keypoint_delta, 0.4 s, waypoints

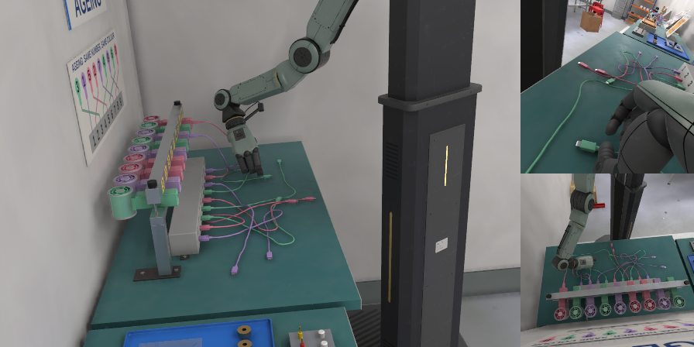R -51 690 1694, 27 96 2, 9 0 -100, 4, tips 22 40 129, 24 73 131, 8 52 90, -13 49 80. Base. Camera 713, -3 38 93, 100 7 0

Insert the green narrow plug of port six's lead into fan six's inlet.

R503526503499501500499501500t500500500i500500500m500500500r500500500 B500500500
